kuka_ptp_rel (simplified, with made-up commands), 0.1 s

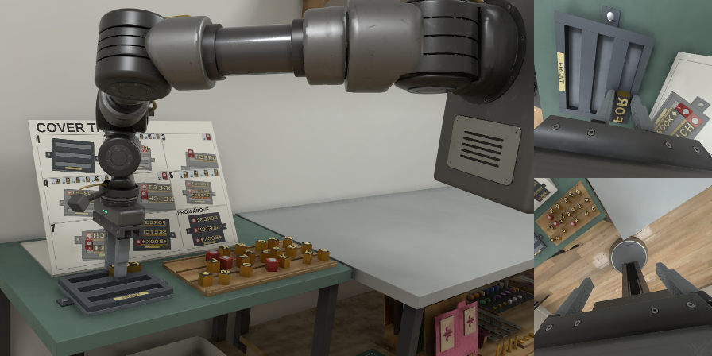R joints 140 3 -88 115 -67 46 -147, 317 8 451, 0 0 -100, 0 -100 0, 110. L joints 77 63 -102 76 -66 0 31, 475 566 31, 0 0 -100, 95 31 0, 30. Torso joints 797. Camera -509 710 430, 90 -39 -21, -37 -92 10

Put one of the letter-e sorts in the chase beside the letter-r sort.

L: PTP_REL {A1 0.30, A2 0.21, A3 0.07, A4 0.30, A5 -0.36, A6 -0.03, A7 0.06}
L: GRIP(34.9)
